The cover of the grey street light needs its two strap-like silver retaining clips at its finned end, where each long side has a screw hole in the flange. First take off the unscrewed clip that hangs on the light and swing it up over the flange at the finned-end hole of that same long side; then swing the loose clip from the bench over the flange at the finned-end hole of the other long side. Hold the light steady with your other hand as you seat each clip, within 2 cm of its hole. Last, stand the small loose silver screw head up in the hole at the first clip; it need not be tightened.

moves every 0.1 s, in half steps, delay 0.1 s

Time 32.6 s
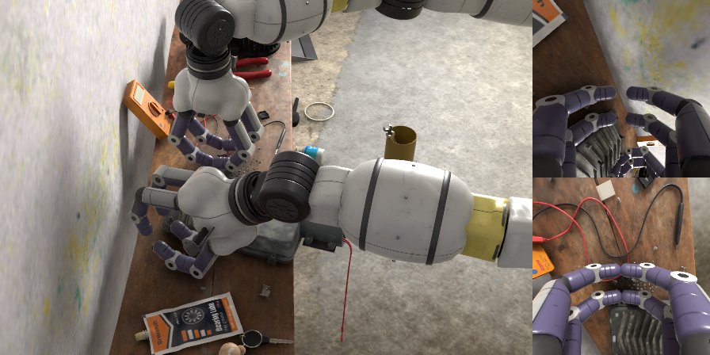C543 R471758537501600503595500467000t529488710i529510710m471511710r471489710e570689596 L446747476428561532447421531018t529521711i529478711m471478710r471522711e621699423

R501500494m500499499r500502499
R501500494
R502500496
R502498498
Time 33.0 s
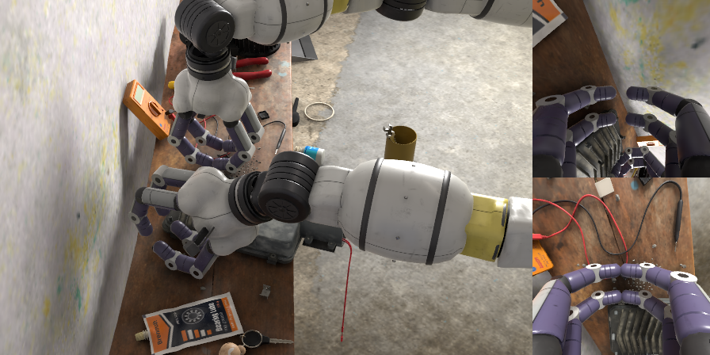C543 R471758536501600503595500467000t529488710i529510710m471512710r471489710e570689595 L446747476428562532447421531018t529521711i529478711m471478710r471522711e621699423

R500498498m500498499 Lm500499501
R500500496 L500500500
hold
hold
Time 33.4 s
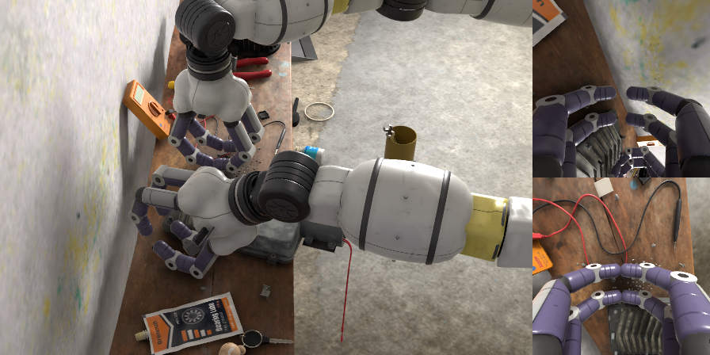C543 R472757536501600503595500467000t529488710i529510710m471512710r471489710e570689595 L446747476428562532447421531018t529521711i529478711m471478711r471522711e621699423

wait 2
R502500498 L500500502
hold
R502500496
R504500496
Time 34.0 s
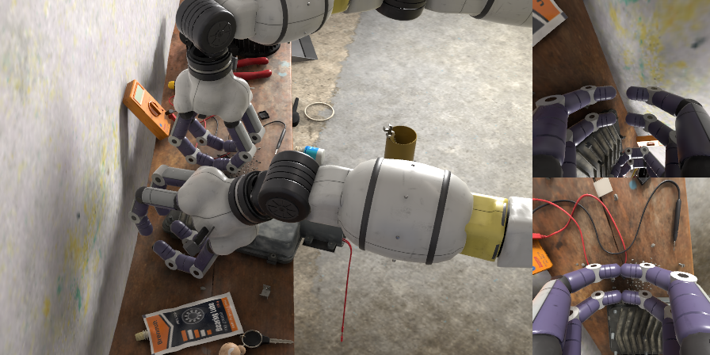C543 R472757536501600503594500467000t529488710i529510710m471512710r471489710e570689595 L446747476428562532447421531018t529521711i529478711m471478711r471522711e621699423

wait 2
R500502498
Lm500500501
hold
Lm500501500
Rm500497499r500503499
hold
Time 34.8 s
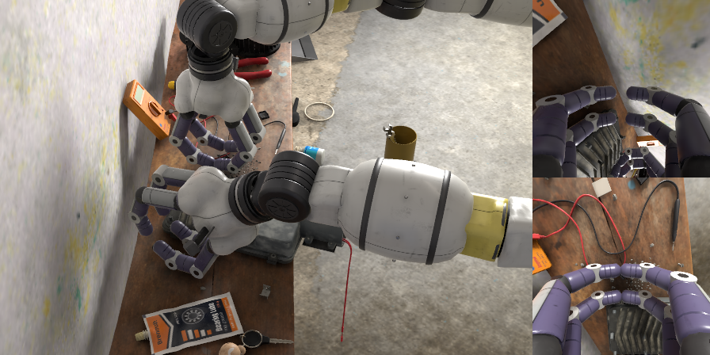C543 R472757536501600503594500467000t529488710i529510710m471511710r471489710e570689596 L446747476428562532447421531018t529521711i529478711m471478711r471522711e621699423

R502500498e501492494
Rm500498499
R502500498 Lm500500499
Rt500500499
R502502500 L500502500
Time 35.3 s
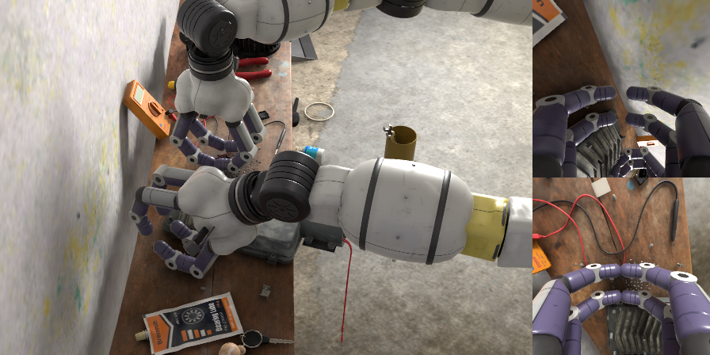C543 R473757535501600503594500467000t529488710i529510710m471511710r471488710e570688596 L446747476428562532447421531018t529521711i529478711m471478711r471522711e621699423

R502500500
Le498516496
Rt500501500r500502499 Le498526496
Lm500499501e498526496
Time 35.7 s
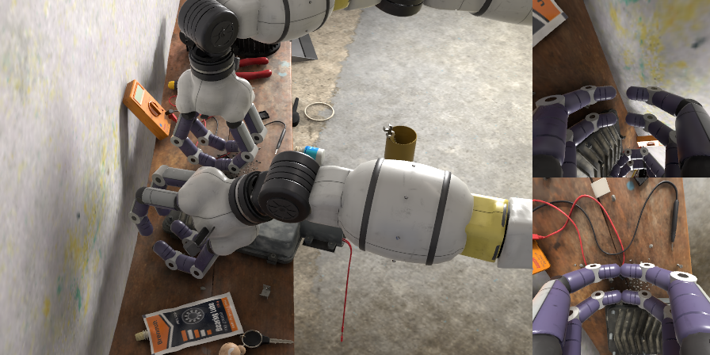C543 R473757536501600503595500467000t529487710i529510710m471511710r471489710e570688598 L446747476428562532447421531018t529521711i529478711m471479710r471522711e621700423

Le498524498
Rt500502499 Le498524500
Le498526500
L500498498m500499500
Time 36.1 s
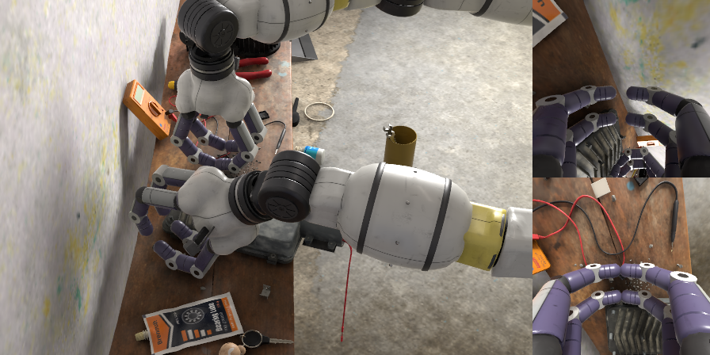C543 R473757536501600503595500467000t529487710i529510710m471511710r471489710e570688597 L446747476428562532446422531018t529521711i529478711m471478711r471522711e621706423

R500500504 L505486488498496498500e498500496
R501496506m500499499 L516472477491494491500
R502482504 L541466466480492480500
R502468498498500500500 L562470460471488471500m500501500
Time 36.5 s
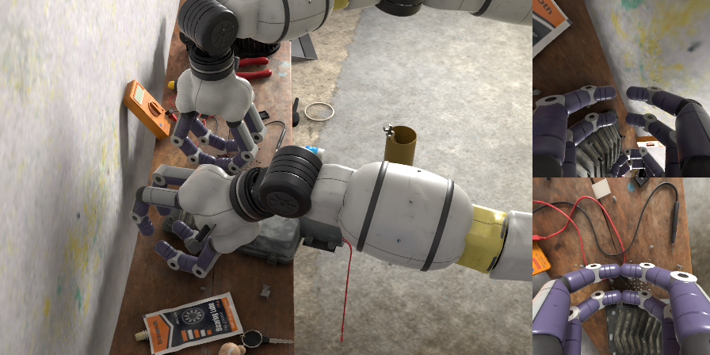C543 R473757536501600503595500467000t529488710i529510710m471511710r471489710e570687598 L448744473430566527443425533018t529521711i529478711m471477711r471522711e621702422

R507452487494500501500 L574480457465484467500
R512448475487500505500m500498499 L578488459463482464500
R518462462479500508500 L580494459461482464500
R523482452471502509500e494492602 L582496460459482464500
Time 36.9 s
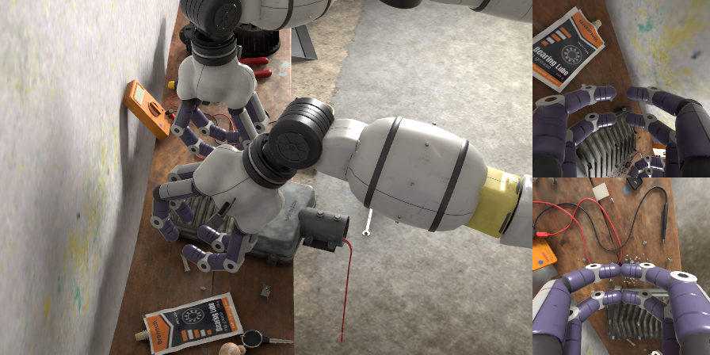C543 R474748533499600499595500467000t529488710i529510710m471511710r471489710e570684601 L462741464441580507428444540018t529521711i529478711m471478711r471522711e622692423

R527508448467502509500 L580500457459482464500
R525526452469500507500 L578506457459480464500
R517540467476500504500 L577510455459480466500
R510540481484500500500 L576516457459480468500
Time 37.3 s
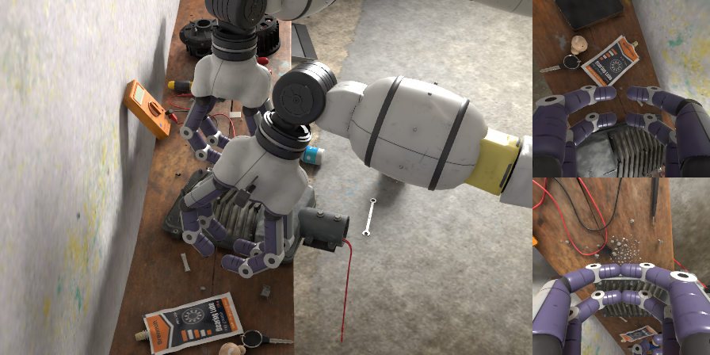C543 R479749521491597479594502466000t529488710i529510710m471511710r471489710e569686622 L481742453463589474412475541018t529521711i529478711m471478711r471522711e622684437

R505528492490500499500 L564518460464484474500
R502516498 L549524473472488481500
R500508500 L532526481481490486500
L517524494491494491500
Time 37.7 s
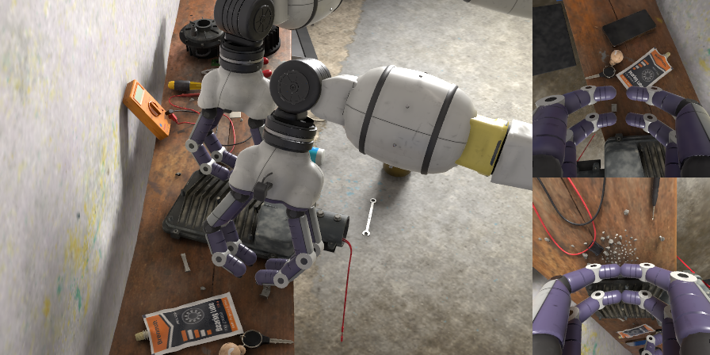C543 R480754519490596475594500466000t529488710i529510710m471511710r471489710e568689626 L492745445476586455407494536018t529521711i529478711m471478711r471522711e622685442

hold
hold
R500504500 L502500500498500498500
hold
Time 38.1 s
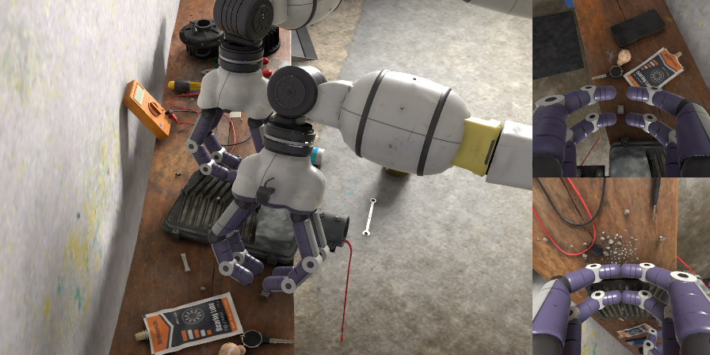C543 R480754519491596474594500466000t529488710i529510710m471511710r471489710e568690626 L494748444481585451406499534018t529521711i529478711m471478711r471522711e621687446

R500506500 L500502500
R500510500t500501500
R500512500
Rm500499500r500501500
